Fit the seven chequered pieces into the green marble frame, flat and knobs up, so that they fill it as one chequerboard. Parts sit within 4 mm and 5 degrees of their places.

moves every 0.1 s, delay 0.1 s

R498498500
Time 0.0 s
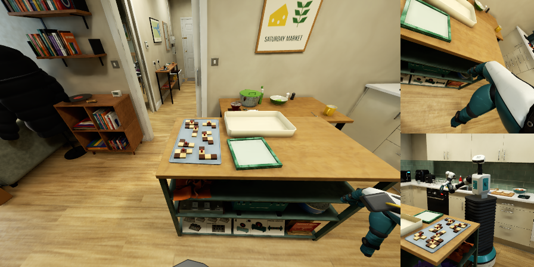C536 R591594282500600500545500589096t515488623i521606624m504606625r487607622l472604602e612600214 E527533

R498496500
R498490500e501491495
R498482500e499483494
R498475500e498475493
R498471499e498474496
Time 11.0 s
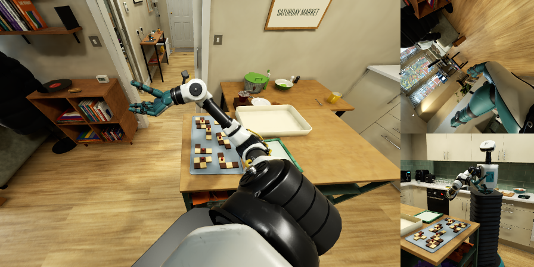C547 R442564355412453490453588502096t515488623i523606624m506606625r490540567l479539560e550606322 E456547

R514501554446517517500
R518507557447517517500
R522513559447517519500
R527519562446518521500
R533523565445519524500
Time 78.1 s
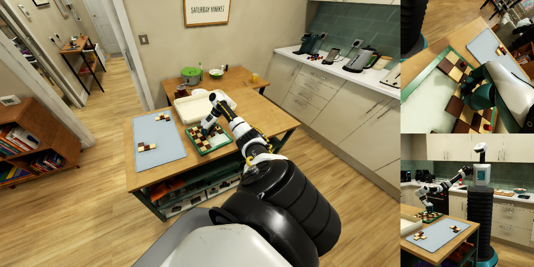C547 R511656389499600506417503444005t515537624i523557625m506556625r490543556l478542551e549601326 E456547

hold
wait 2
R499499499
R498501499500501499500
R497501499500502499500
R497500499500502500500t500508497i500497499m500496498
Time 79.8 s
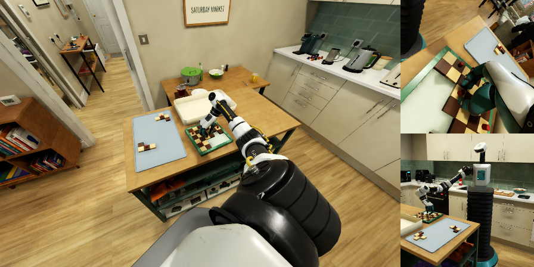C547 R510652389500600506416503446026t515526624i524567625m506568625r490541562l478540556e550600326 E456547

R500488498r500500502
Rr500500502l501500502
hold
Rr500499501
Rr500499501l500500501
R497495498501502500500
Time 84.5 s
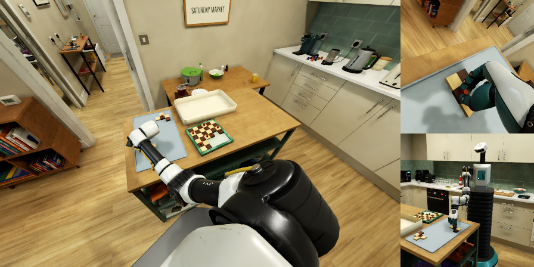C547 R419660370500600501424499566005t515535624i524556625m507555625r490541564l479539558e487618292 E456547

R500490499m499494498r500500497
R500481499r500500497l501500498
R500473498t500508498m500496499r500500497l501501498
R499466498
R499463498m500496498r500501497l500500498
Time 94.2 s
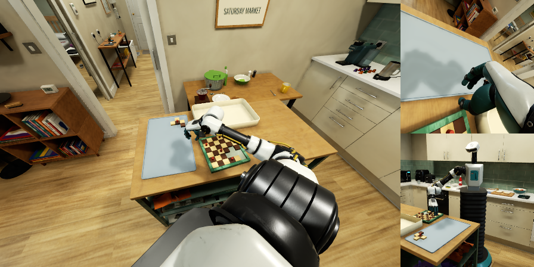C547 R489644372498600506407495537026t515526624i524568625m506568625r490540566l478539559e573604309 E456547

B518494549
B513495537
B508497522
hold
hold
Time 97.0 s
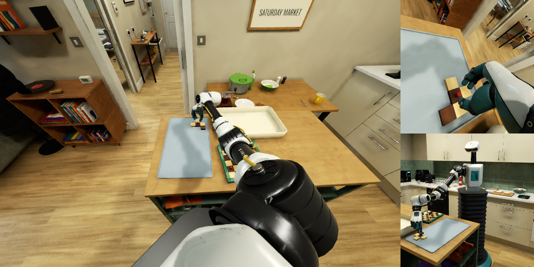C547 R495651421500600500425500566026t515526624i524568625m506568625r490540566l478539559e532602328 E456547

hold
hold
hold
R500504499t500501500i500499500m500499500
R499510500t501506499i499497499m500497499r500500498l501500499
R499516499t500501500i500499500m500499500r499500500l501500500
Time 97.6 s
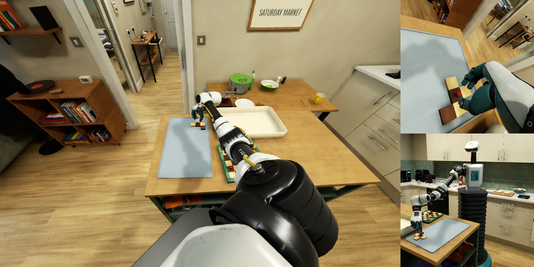C547 R495653421500600500425500566025t515527624i524567625m506567625r490540566l478539559e531602328 E456547

R499517499t500504499i500498499m500498499r500500499l500500499
R499513498t500502501i500497501m500496501r500500501l500500501
R500506498
Rt500502501i500497501m500496501
Rt500504500i500494500m500494500
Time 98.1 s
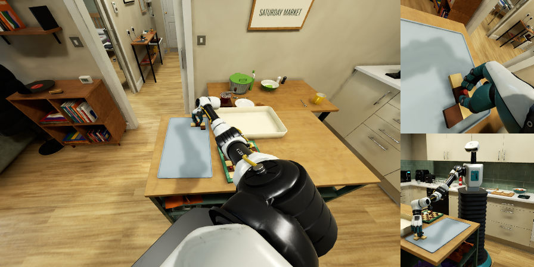C547 R495660421500600500425500566016t515531625i524563626m506562626r490540566l479539560e529602328 E456547

Rt500505500i500494500m500494500
Rt500505500i500493500m500494500
Rt500505500i500493500m500494500
Rt500503499i500497499m500498499
Rt500507497i499496497m500497497r500500499l500500499
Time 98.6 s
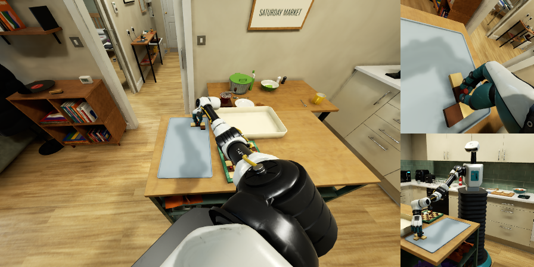C547 R495659421500600500425500566006t515535625i524557627m506555627r490540566l479539560e529602328 E456547

Rt501512496i498495497m500496497r500500497l500500497
Rt501513496i498494498l501500497
Rm499495498r500500497
R499494498r500500497l501501498
R500490498l501500498
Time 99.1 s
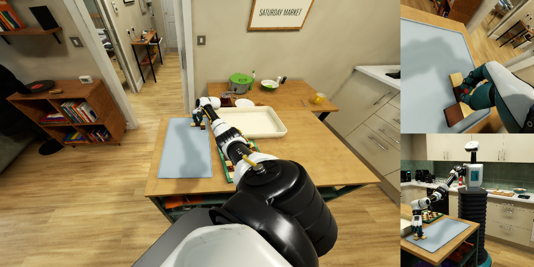C547 R495660421500600500425500566004t515537624i524557626m506555625r490540563l479539557e529602328 E456547

R500481498t502511496i499493497r500500497l500500498
R501473498
R500465498r500501497l500500498
R500463498
R500466498r500501498l500501498
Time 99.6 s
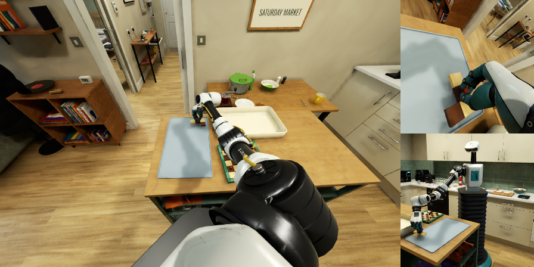C547 R495650421500600500425500566003t515537624i525557626m506554625r490540559l479540554e532602328 E456547

R500474498
R499485498i497492497r499501498
hold
R500497498r500501499l500501499
hold
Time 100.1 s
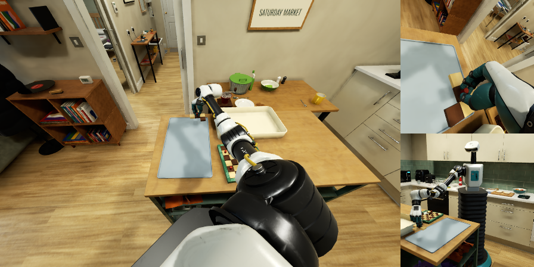C547 R495640421500600500425500566003t515537624i524557626m505553625r490542556l478541552e534600329 E456547

hold
B499502497
B498507487
B496514472
B494522458
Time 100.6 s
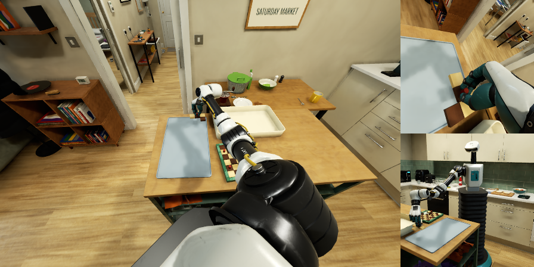C547 R495641420500600500425500566003t515537624i524557626m505553625r490542556l478542551e533600329 E456547

B492529447
B491534437
B491537430
R500499499t501510497m501498499r499501500 B490539426
B490538426
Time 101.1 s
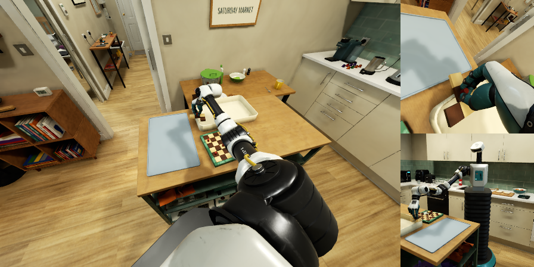C547 R495640421500600500425500566003t515537624i524557626m506554625r490543556l478542551e534600330 E456547

B491537428
B492534435
B492529445
B493523455
Rt501507498i499494498m500499499 B495516469
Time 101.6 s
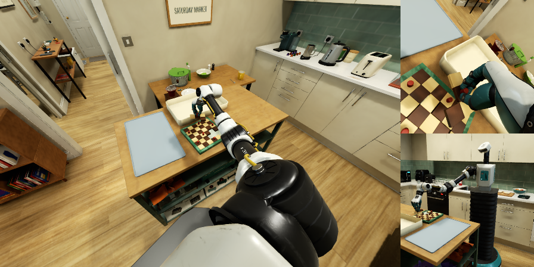C547 R495640422500600500425500566004t515537624i524557626m506554625r490543556l478542551e534600331 E456547

B498509484
Ri499493498
hold
hold
hold
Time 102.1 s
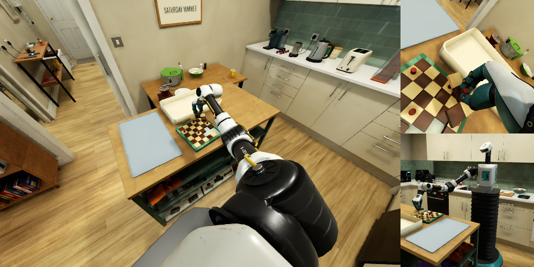C547 R495641421500600500425500566004t515537624i525557626m506554625r490543556l478542551e534600329 E456547

hold
Rt501508497
Ri498493497
Rt501509497
hold
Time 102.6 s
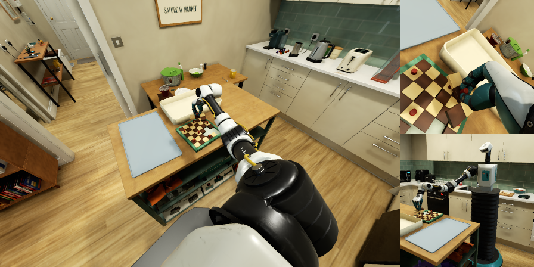C547 R495640421500600500425500566004t515537624i525556626m506554625r490543556l478542551e534600329 E456547

Rm500498499
Rt502509497i498492497
R503497495500498500500
R507497491500494500500t502510497m500497499
R514498485500489500500
R519498480500484501500i497492497
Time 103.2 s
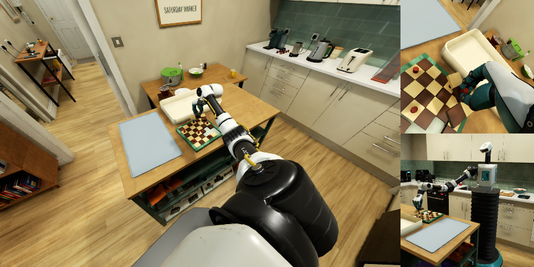C547 R497640419500600500422500562003t515537624i525556625m506554625r490543556l478542551e539600329 E456547

R526498475500480501500t502511497
R531499470500475501500
R533503467500474501500
R531509469500475502500
R524516475499480502500
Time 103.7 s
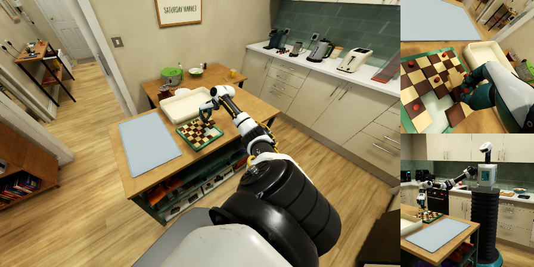C547 R510642407499600500404499529003t515537624i524557626m506554625r490543556l478542551e560595325 E456547

R516522483499487501500
R507522491499493500500
R502518496
R499510498
hold
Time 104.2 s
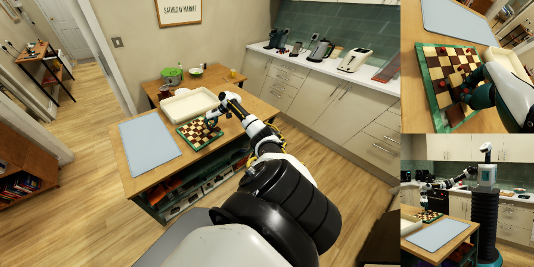C547 R516651401498600499401498513003t515537624i524557626m506554625r490543556l478542551e560597324 E456547

R500499498
hold
hold
R500499499502504500500
R500501499503507499500
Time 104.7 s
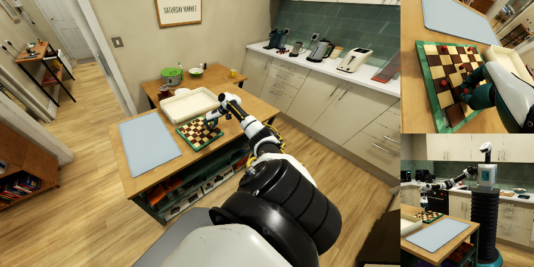C547 R516653401498600499401498513003t515537624i524557626m506554625r490543556l478542551e561597324 E456547

R500504498
R500504498
R500505499500501500500
R499505499
hold
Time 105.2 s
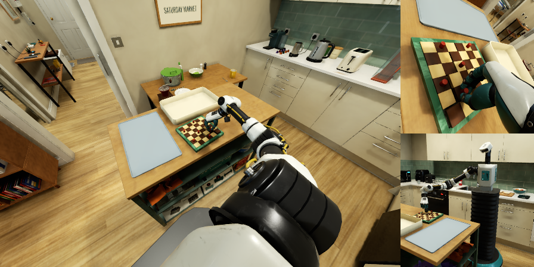C547 R516655401499600501402499519003t515537624i524557626m506554625r490543556l478542551e562598322 E456547

hold
R500498498
hold
hold
R500500499
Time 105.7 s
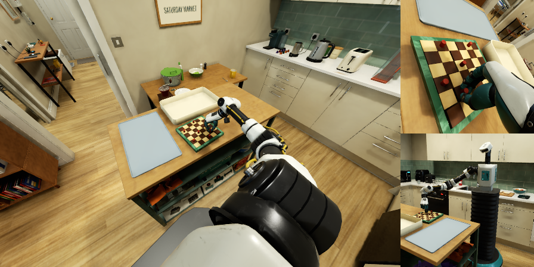C547 R516656401499600501402498519003t515537624i524557626m506554625r490543556l478542551e562599322 E456547

R501502499
hold
R501500499t502508498i499493498m500498500
Rt501503499i500498499m500499500
R500498498t500499500i500501500m500501500
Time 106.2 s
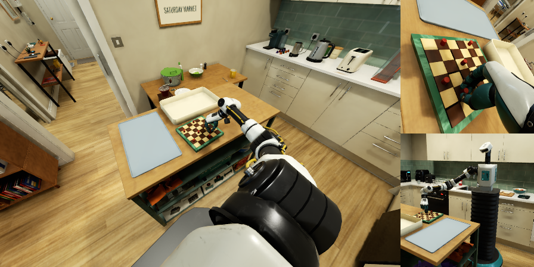C547 R517657401499600501402498519004t515537624i525558626m506555626r490543556l478542551e561599322 E456547

Rt500497500i499503500m500503500
R500497498t500495500i500505500m500505500
R499495499t500488500i500510500m500514500r500498503l501498502
R499491499t500494500i500505499m500509499r500497504l501497503
R499483498t500486500i499513500m500515500r501497504l500499504
R500474498t500481500i499519500m500520500r500499505l500500503
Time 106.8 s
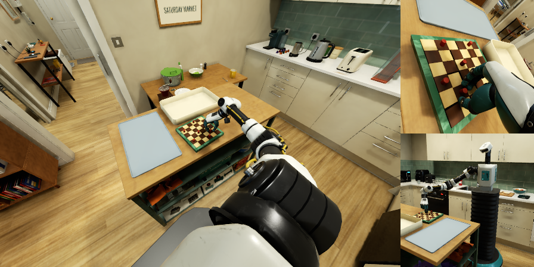C547 R516656401499600501402498519025t515527624i524567625m506567625r490540559l479539554e563598322 E456547

R500462498r500500504l500500502
R500453499m500509500r500501503l500500502
R500451499m500502500r500500502
R500455498r500500502l501500502
R500464498
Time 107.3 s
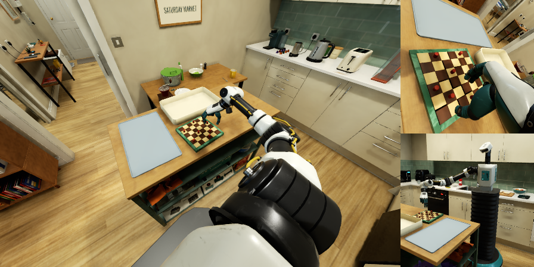C547 R516636401499600502402499519062t515508624i523585626m506586625r490540565l478539557e571587324 E456547

R500473499l501500502
R499484499
hold
hold
hold
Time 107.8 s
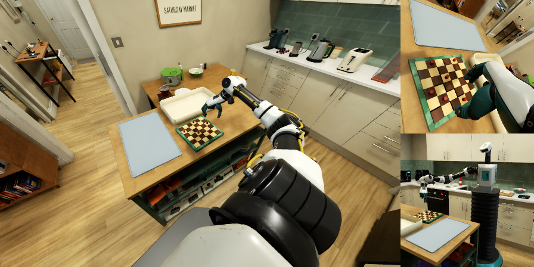C547 R516627401499600501402499519062t515508624i523585626m506586625r490540566l479539559e572583325 E456547

hold
hold
hold
hold
hold
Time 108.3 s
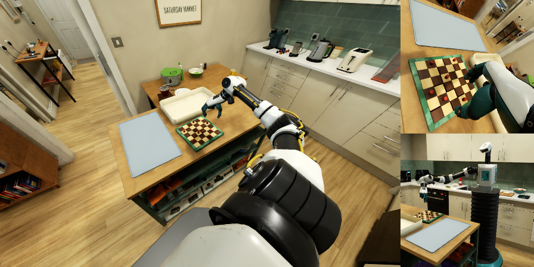C547 R516627401499600501402498519062t515508624i523585626m506586625r490540566l479539559e572583325 E456547

hold
hold
hold
hold
hold
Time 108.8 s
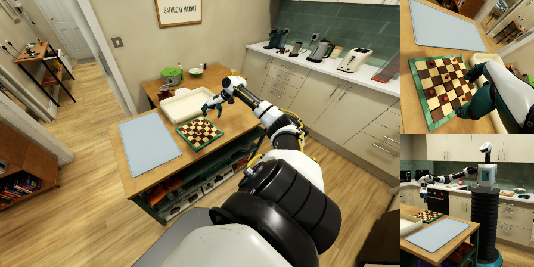C547 R516627401499600501402498519062t515508624i523585626m506586625r490540566l479539559e572583325 E456547

done
